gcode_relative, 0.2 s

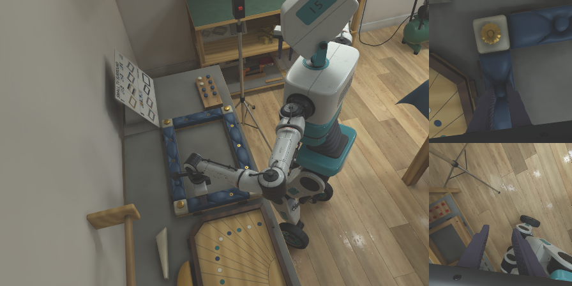R 332 -306 177, 0 0 -100, -98 -19 0, 44. L 271 577 50, 0 0 -100, 72 -70 0, 22. Base. Camera -253 1059 1242, 42 -49 -76, -83 -55 -10

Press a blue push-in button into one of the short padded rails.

T2 G91 G1 X-0.1 Y0.0 Z0.5 A0.0 B0.0 C0.0 S0.0
